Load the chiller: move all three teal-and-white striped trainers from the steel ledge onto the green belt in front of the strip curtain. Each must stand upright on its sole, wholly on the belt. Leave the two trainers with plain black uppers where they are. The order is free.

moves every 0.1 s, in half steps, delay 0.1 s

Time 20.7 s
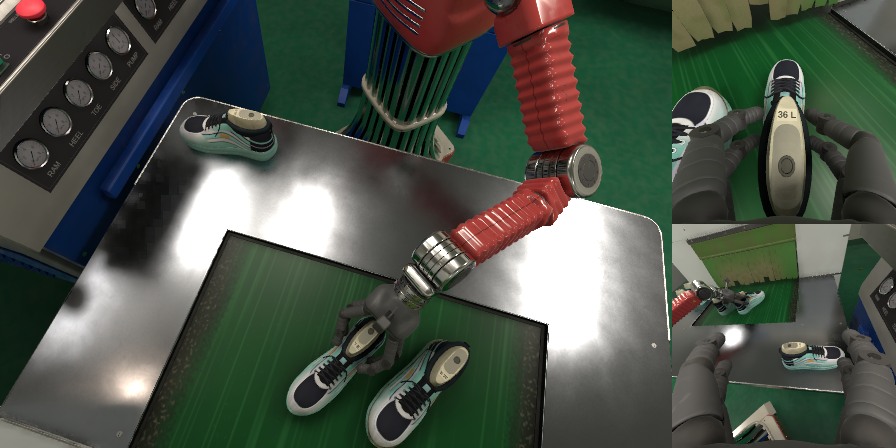C567 R461608417495549413402517515126t518426647i518574647m482574647r482426647e447639521 L514673264447568450432500573050t518533646i518468646m482463646r482537646e612643340

Lm500500501r500499501
Lm500503500
Lm500504500r500497500
hold
Lr500497500
Lm500503500
L503496501t500502500i500497500m500500501r500500499
L504484503t500506500i500494500m500496500r500504500
L507466505t500506500i500493500m500494500r500506500
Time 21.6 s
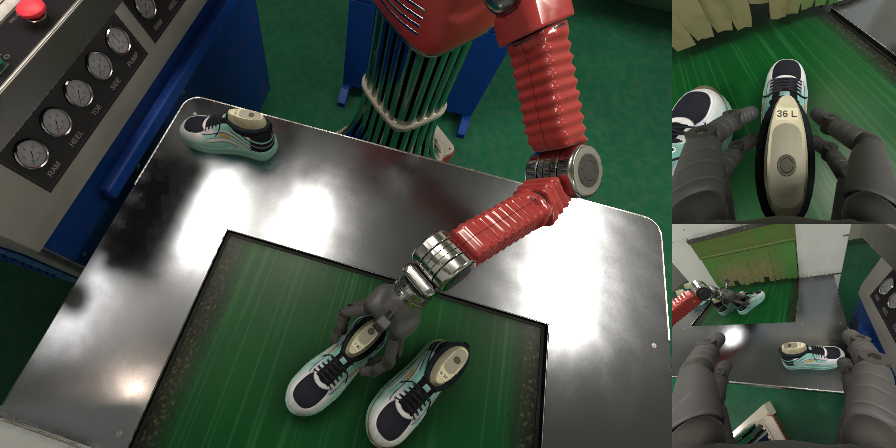C567 R461608417495549413402517515126t518426647i518574647m482574647r482426647e447639521 L515673264447568450432500573059t518537646i518463646m482462647r482538646e613643341

L513444512
L516428519i500498500m500498500r500502500
L513416529
L505412545500502500500e515478495
L488430565500504500500
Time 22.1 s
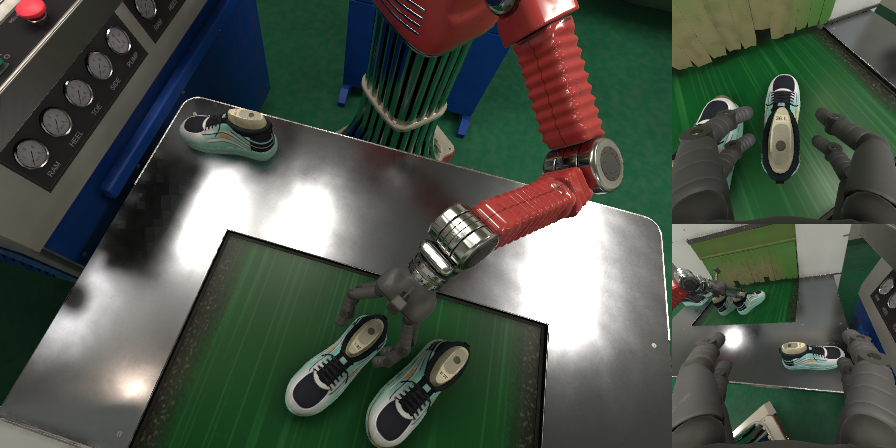C567 R461608417495549413402517515126t518426647i518574647m482574647r482426647e447639521 L517656269446568450432500573069t518542646i518457646m482457647r482543647e617637339

L474452581500508500500
L462472589500514500500
L457484592500520500500
L454490595502526499500
L453490593502530499500e488498495
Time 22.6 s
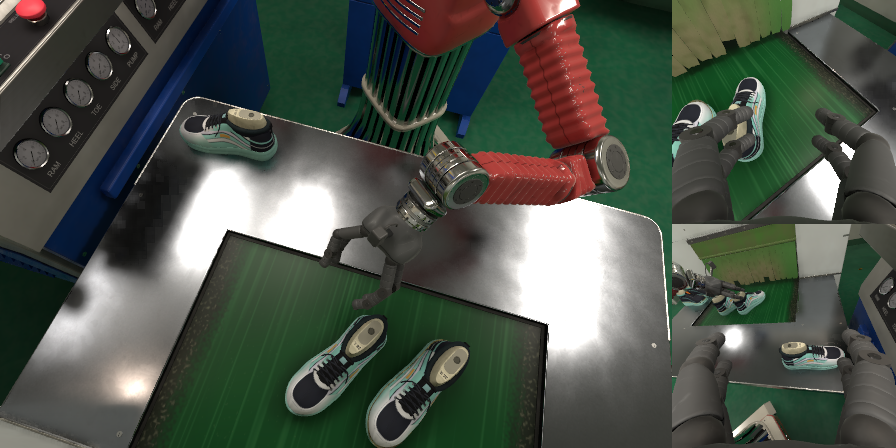C567 R461608417495549413402517515126t518426647i518574647m482574647r482426647e447639521 L509647292441568457441501581069t518542646i518457646m482457647r482543647e618634338

L453490593500530500500e485498492
L454490591501528502500e481494489
L453492593503530501500e478494487
L454492591500530500500e471498488
L453496593500530500500e463506490
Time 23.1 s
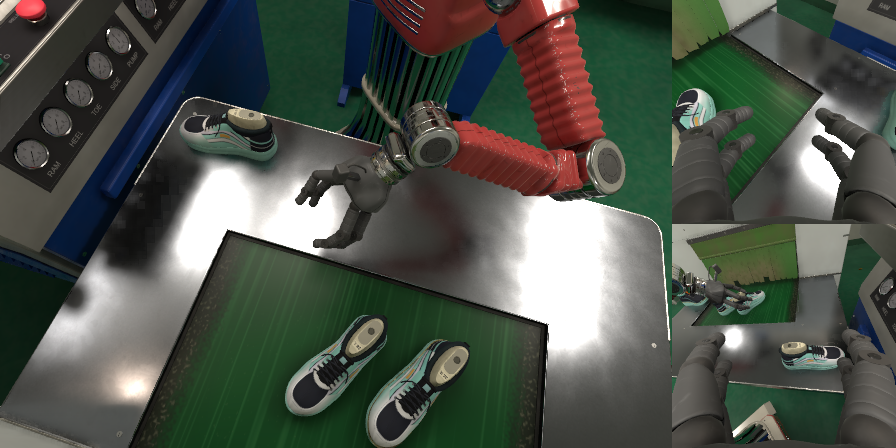C567 R461608417495549413402517515126t518426647i518574647m482574647r482426647e447639521 L496645317432569474465500594069t518542646i518457646m482457647r482543647e613633335

L453498593500530500500e455516491
L455502593503528501500e449524497
L453504593503528501500e444530500
L453504593500530500500e437534505
L454506591500530500500
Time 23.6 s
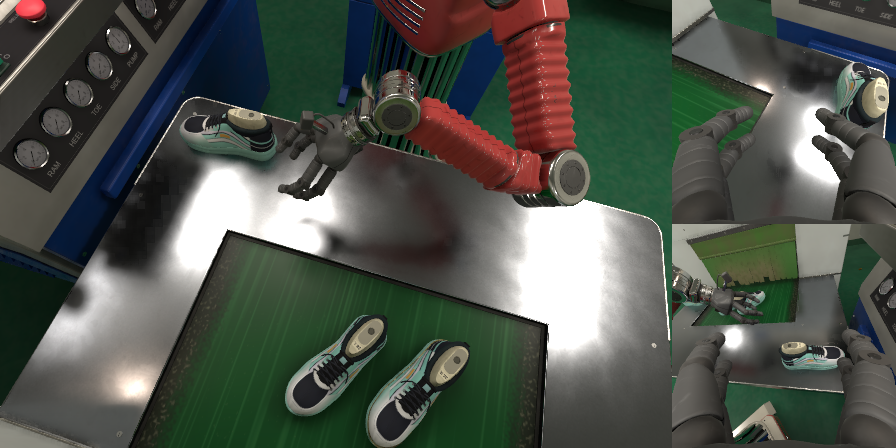C567 R461608417495549413402517515126t518426647i518574647m482574647r482426647e447639521 L483646343428569493491500600069t518542646i518457646m482457647r482543647e600638333

L453506593500528500500
L453506593500526500500
L453506593500522500500
L457506587500516500500
L461504578503512501500
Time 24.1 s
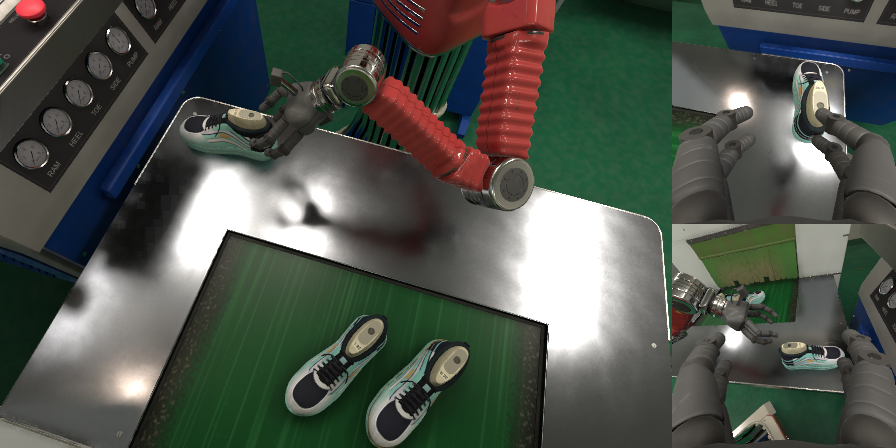C567 R461608417495549413402517515126t518426647i518574647m482574647r482426647e447639521 L470649368429569510514501599069t518542646i518457646m482457647r482543647e581646337

L468504566
L477502548500502500500e456522525
L487500531e471516517
L495498516
hold
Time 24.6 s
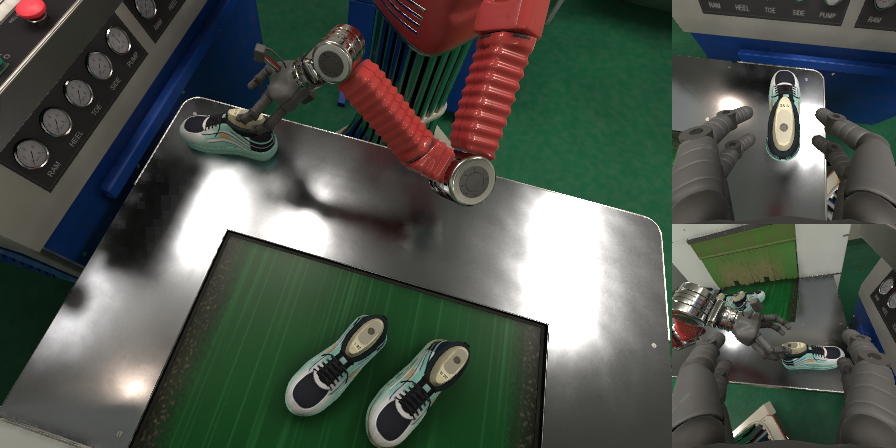C567 R461608417495549413402517515126t518426647i518574647m482574647r482426647e447639521 L463650382429569513518500598069t518542646i518457646m482457647r482543647e567652342

hold
hold
L492512502
L482530505
L472550507
L464562509501500502500t500498500i500502500m500502500r500498500
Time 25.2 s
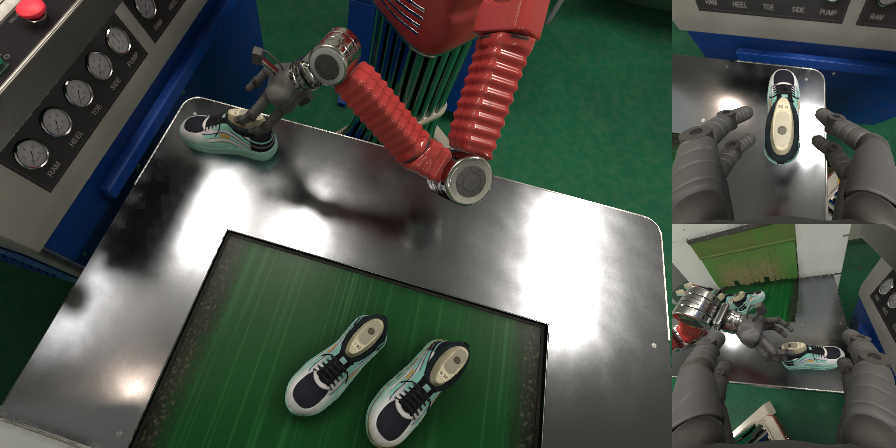C567 R461608417495549413402517515126t518426647i518574647m482574647r482426647e447639521 L461653382429569513518500598069t518542646i518457646m482457647r482543647e566653344

L464564509t500495500i500505500m500505500r500495500
L471554508t500495500
L478538505t500499500i500502500m500502500r500498500
L487522505t500491499i500513498m500513498r500487498
L495510503t500482496i500526494m500526494r500474494
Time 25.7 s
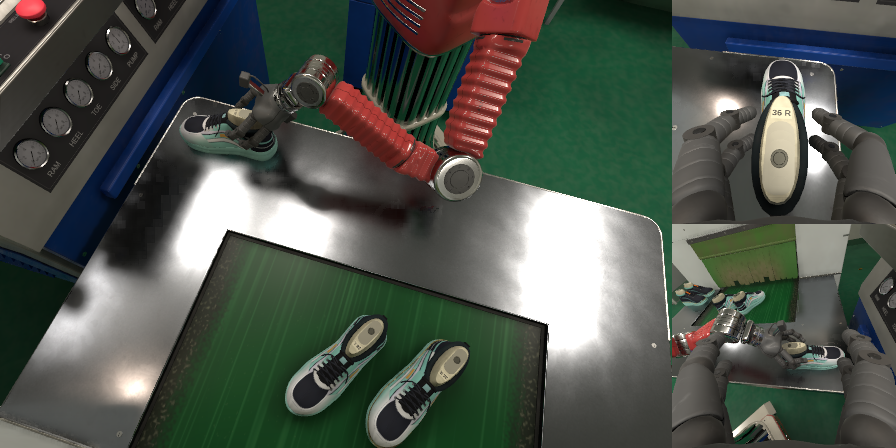C567 R461608417495549413402517515126t518426647i518574647m482574647r482426647e447639521 L452668384429569513518500598061t518538646i518461646m482461647r482539647e565659349

Lt500479495i500530492m500532491r500469492
Lt500503501i500495502m500500501r500501500
Lt500498501i500504501m500509499r500490499
Lt500485496i500522493m500528493r500471492
Lt500471489i500540481m500545482r500455482
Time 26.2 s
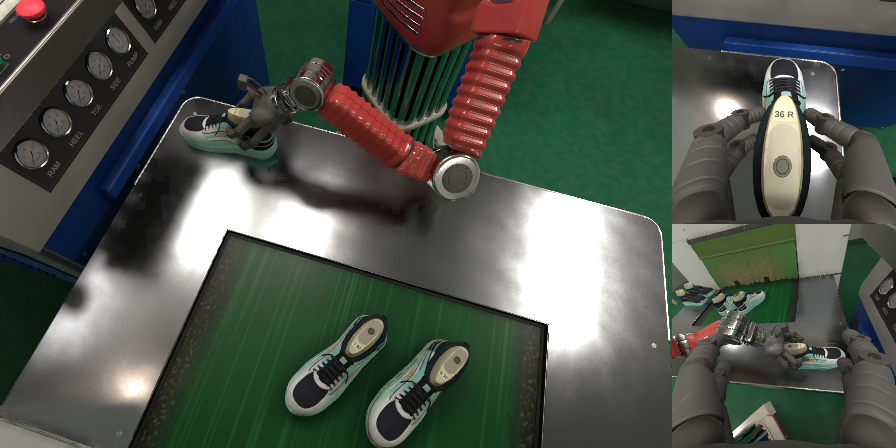C567 R461608417495549413402517515126t518426647i518574647m482574647r482426647e447639521 L451670385429569513518500598037t518528646i518475645m482464646r482535646e565659350

Lt500470487i500542478m500548479r500452478
L503490501i500540478
L502476499i500538479m500543481
L500456500t500474488r500458480e485492497
L500440500r500460481e479488495
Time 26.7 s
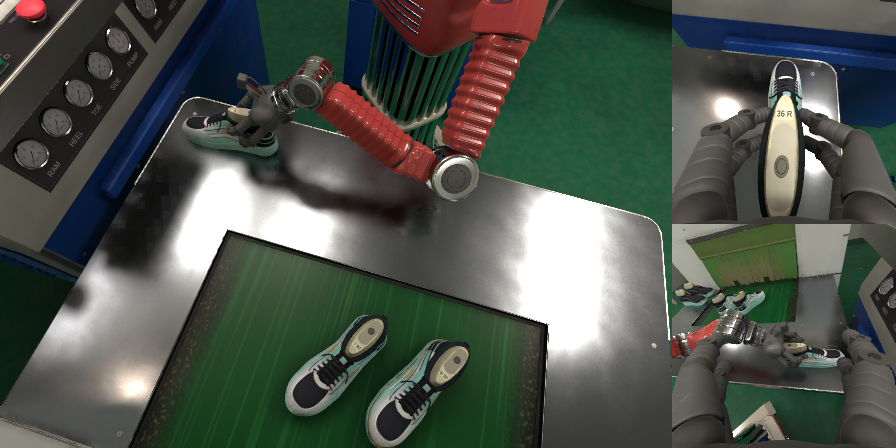C567 R461608417495549413403517515126t518426647i518574647m482574647r482426647e447639521 L451668384429569513518500598024t518521644i518481644m482472645r482527645e564659350

L503444501
L503458501
L503476501
Lr500462482
hold
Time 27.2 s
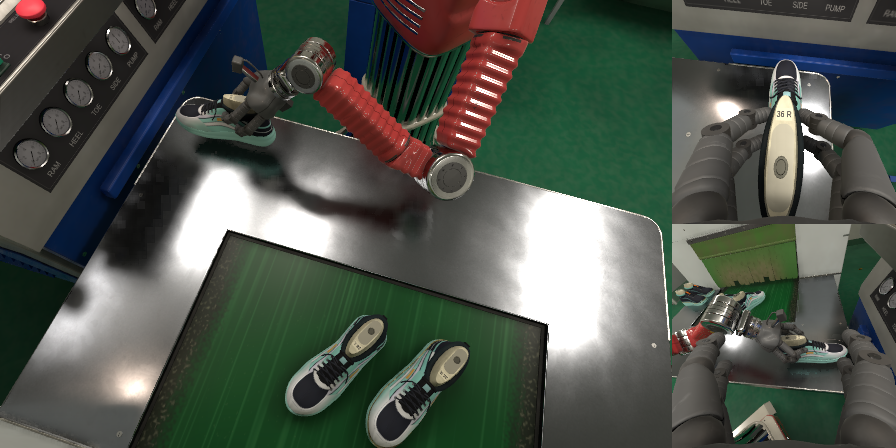C567 R461608417495549413402517515126t518426647i518574647m482574647r482426647e447639521 L451659384429569513518500598024t518521644i518481644m482472645r482527645e560656348

hold
L507488487
L511484469
L516478447
L520474429499496503500
L524468411499488503500
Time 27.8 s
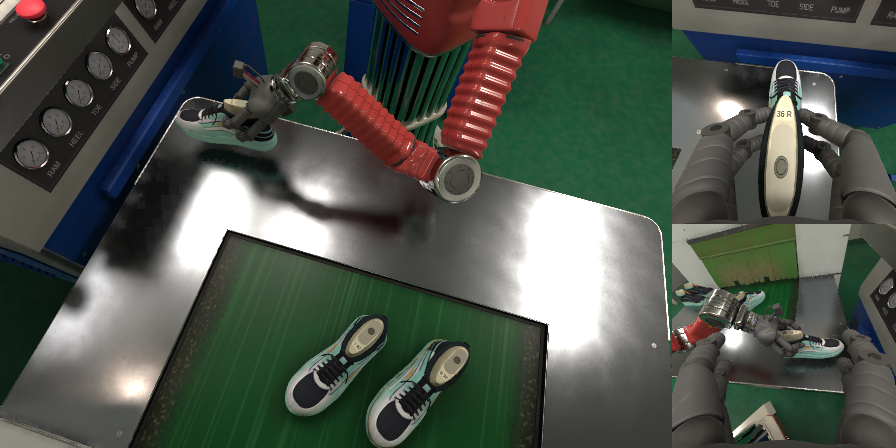C567 R461608417495549413402517515126t518426647i518574647m482574647r482426647e447639521 L453657379429569513518500598024t518521644i518481644m482473645r482527645e563654345

L528470405500480500500e539480476
L529472398500474500500
L529480398500470500500
L529486398501466502500
L528488400499466503500
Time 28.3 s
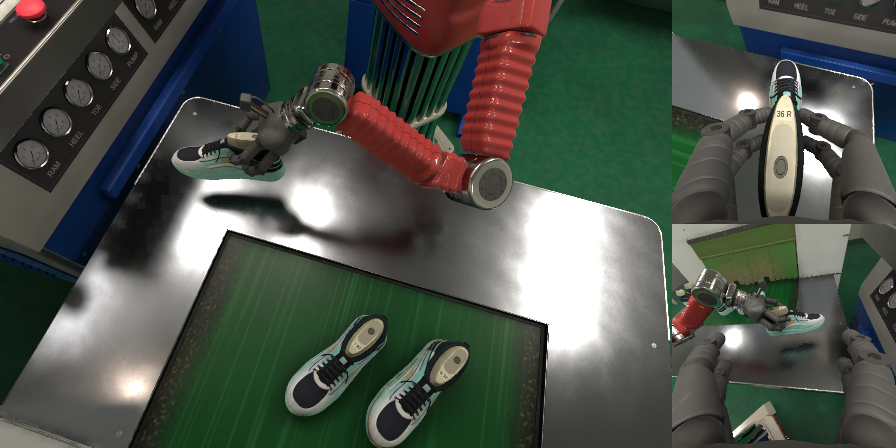C567 R461608417495549413402517515126t518426647i518574647m482574647r482426647e447639521 L459652355428569502502500600024t518521644i518481644m482473645r482527645e574648338

L528490400498466501500
L528492400498466501500e524492494
L528494396498464501500e521494496
L528494400500466500500e515492495
L529494398500466500500e511492495
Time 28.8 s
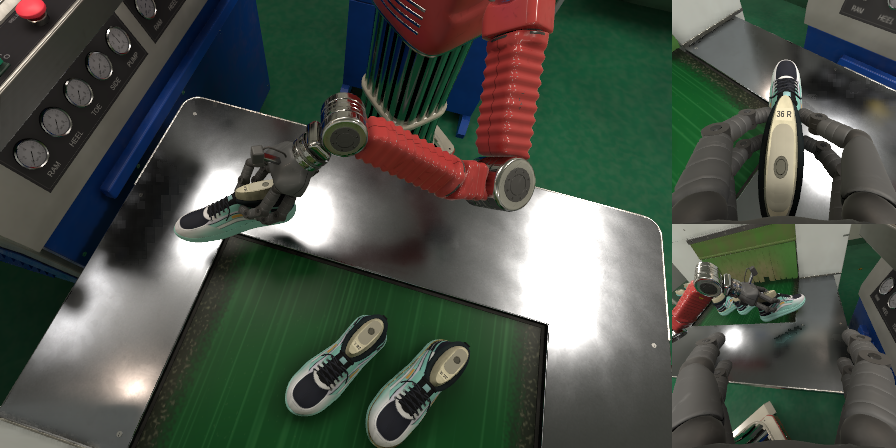C567 R461608417495549413402517515126t518426647i518574647m482574647r482426647e447639521 L466651327431569479471500596024t518521644i518481644m482473645r482527645e581644335

L529494398499466503500
L528500400498466501500
L528506400498468501500
L524514407498474501500
L524522411498480501500
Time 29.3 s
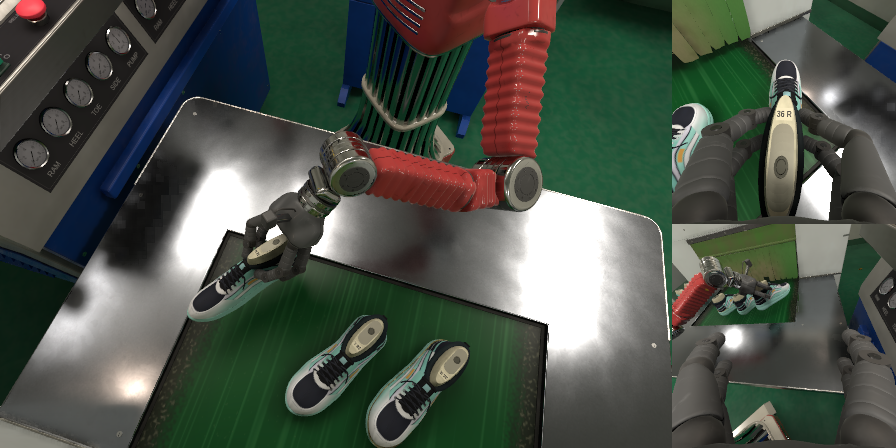C567 R461608417495549413402517515126t518426647i518574647m482574647r482426647e448639521 L473653295442569457441500580024t518521644i518481644m482473645r482527645e583642334

L521534426498486501500
L517542442498492501500
L512548462e503516510
L507546478
L504540494
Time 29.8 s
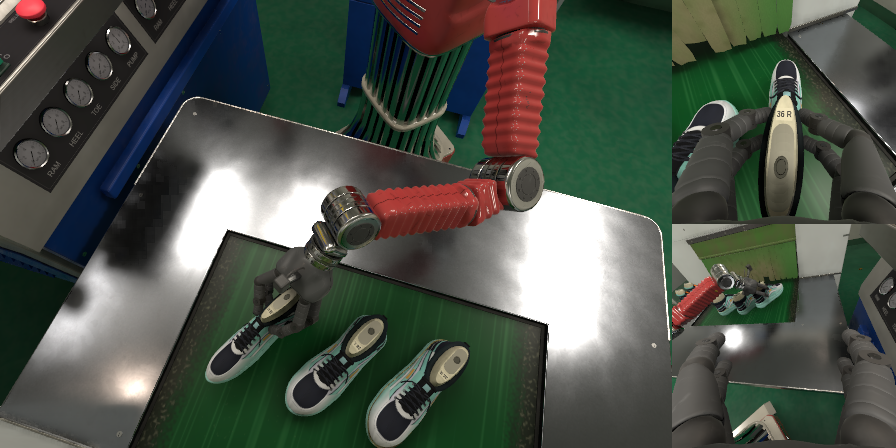C567 R461608417495549413402517515126t518426647i518574647m482574647r482426647e448639521 L478664276447569451432500573024t518521644i518481644m482473645r482527645e583643335

L504532498
L504524503
L501514502t500482492i500528486m500531488r500470489
L502506504t500494498i500510497m500511498r500489498
Lt500501500i500500501m500500501r500500501
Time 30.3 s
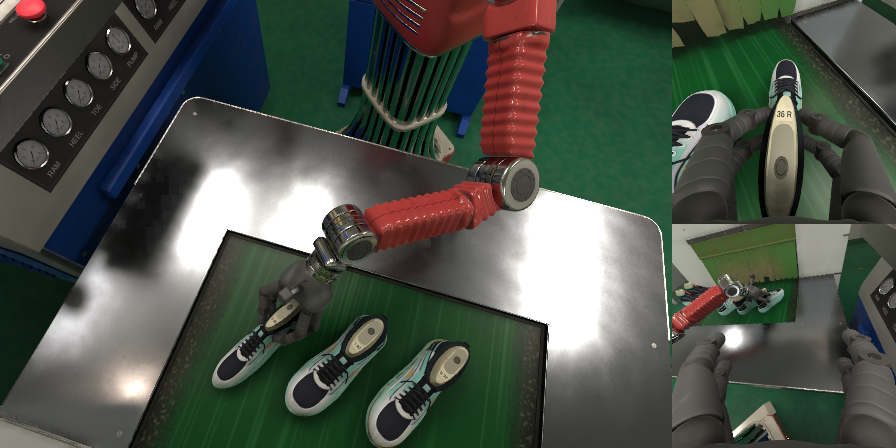C567 R461608417495549413402517515126t518426647i518574647m482574647r482426647e448639521 L478674275447569451432500573024t518521644i518481644m482473645r482527645e584646336

L501500502i500499500m500499500r500500499
Lr500499499
Lt500499499i500500499m500501499r500499499
Lt500501499i500499499m500499499r500501499
Lt500507500i500492500m500495500r500505500
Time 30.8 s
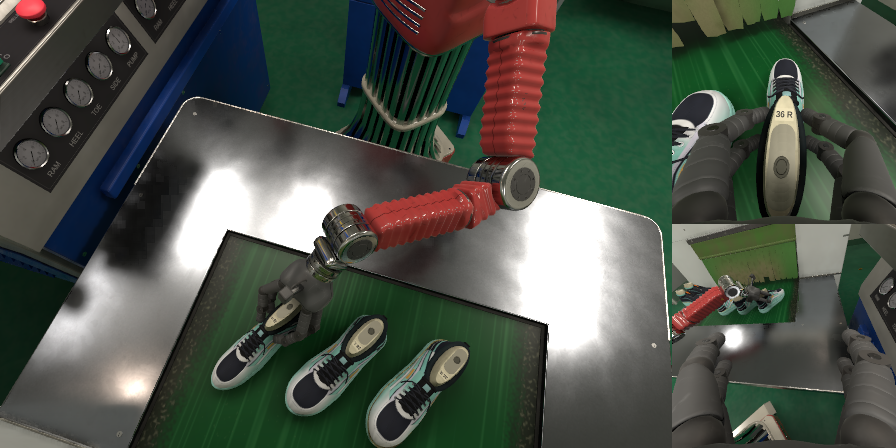C567 R461608417495549413402517515126t518426647i518574647m482574647r482426647e448639521 L478674275447568450432500573032t518525645i518478645m482469646r482531645e584646337

Lt500511501i500485501m500492500r500508501
Lt500512502i500485502m500492501r500509502
Lt500505502i500492501m500496501r500504501
Li500498501m500500501r500500501
Li500501500m500503500r500497500
Lm500504500r500497500
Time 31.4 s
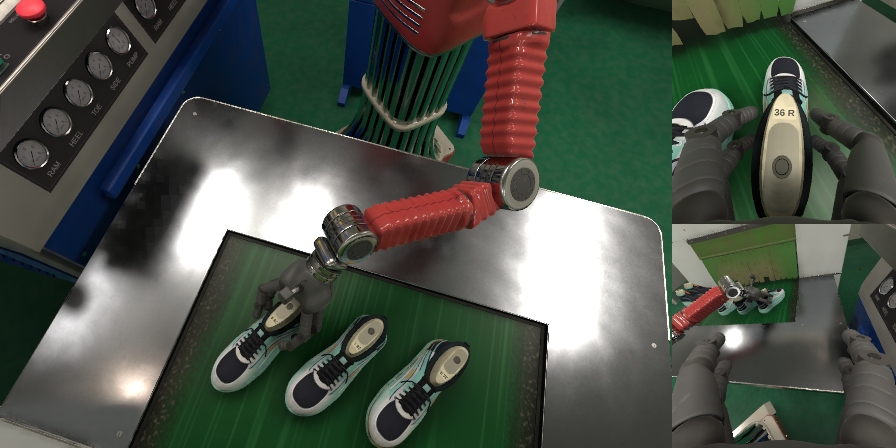C567 R461608417495549413402517515126t518426647i518574647m482574647r482426647e448639521 L478674275447569451432500573057t518536647i518463647m482461647r482539647e584646337

Lm500503500r500497500
Lm500503500r500497500
Lr500496500
L503494501t500502500i500498500m500501500r500499500
L506482504t500506500i500494500m500497500r500503500
L511466508t500507500i500493500m500495500r500505500
L517442516i500495500
L525426523t501500500i500499500m500499500r500501500
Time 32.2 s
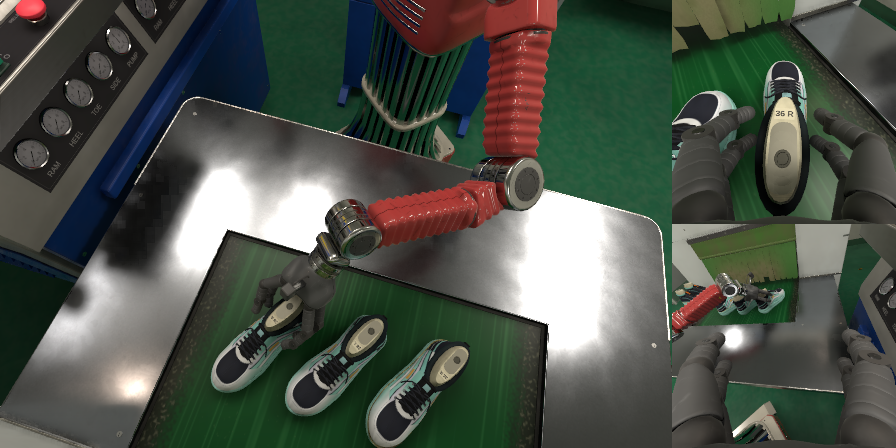C567 R461608417495549413402517515126t518426647i518574647m482574647r482426647e448639521 L480670276447569451432500573068t518542647i518459647m482459647r482541647e585645336

L537414533t500502500i500497500m500497500r500503500e536474486
L546408542t500506500i500494500m500494500r500506500e543470487
L554414549t500510500i500491500m500490500r500509500e550466488
L558422551t500510500i500490500m500490500r500510500
L552440550
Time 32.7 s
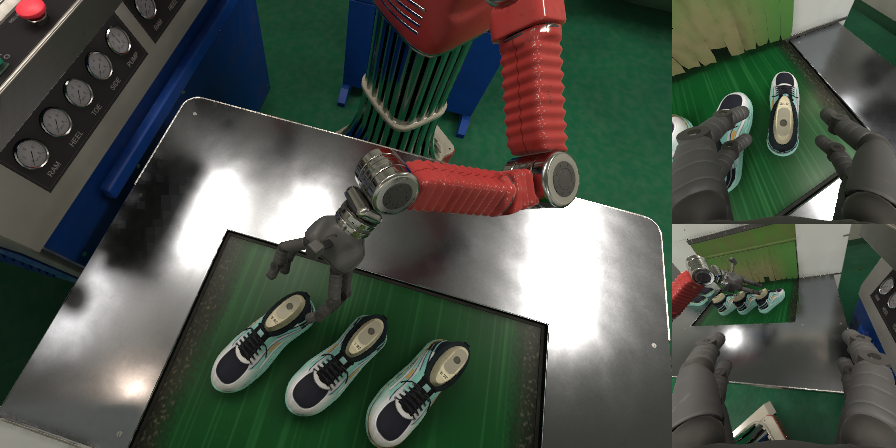C567 R461608417495549413402517515126t518426647i518574647m482574647r482426647e447639521 L491648286447568450432500573083t518550647i518451647m482451647r482549647e596637332

L547450543
L534466532
L522478520
L512488510
hold
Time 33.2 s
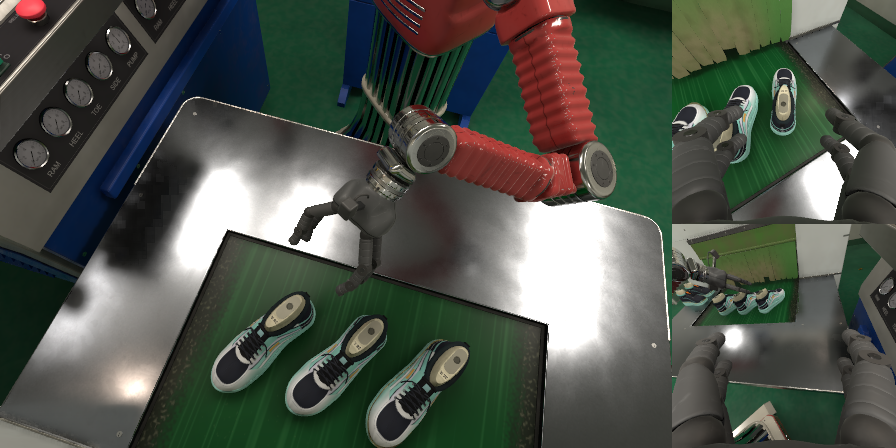C567 R461608417495549413402517515126t518426647i518574647m482574647r482426647e447639521 L500638295447569450432500573092t518554647i518446647m482446647r482554647e606630331

hold
hold
hold
L501496502
hold
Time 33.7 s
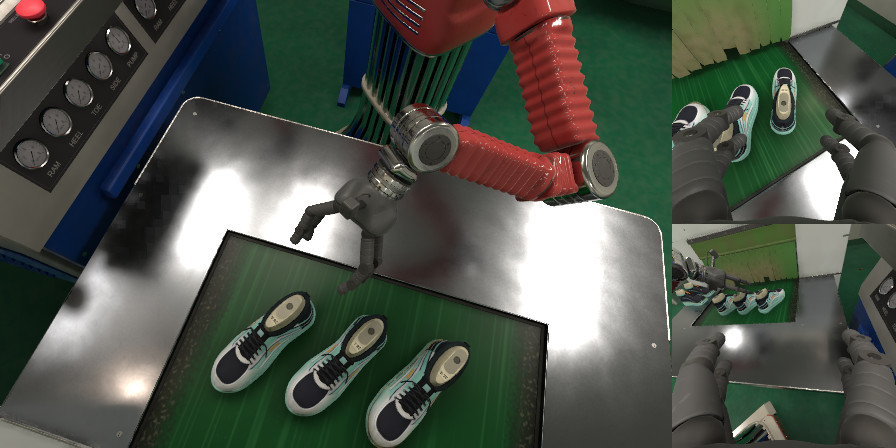C567 R461608417495549413402517515126t518426647i518574647m482574647r482426647e447639521 L501638295447569450432500573092t518554647i518446647m482446647r482554647e607630331

hold
hold
hold
hold
hold
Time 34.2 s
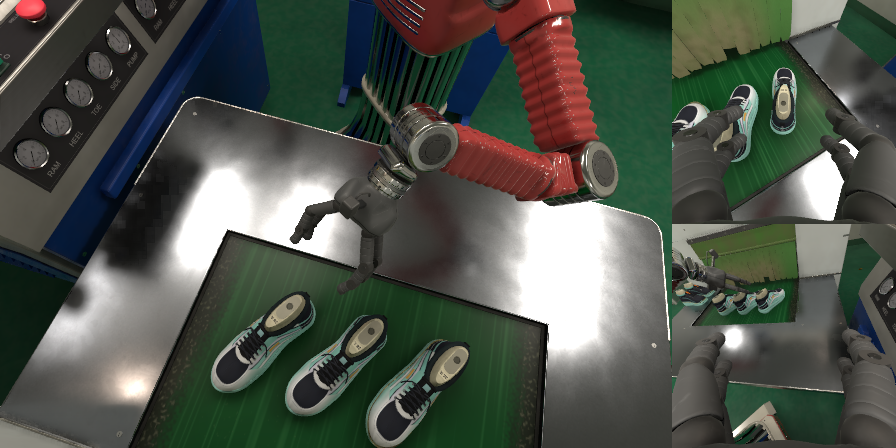C567 R461608417495549413402517515126t518426647i518574647m482574647r482426647e447639521 L500638295447569451432500573092t518554647i518446647m482446647r482554647e607630331

done
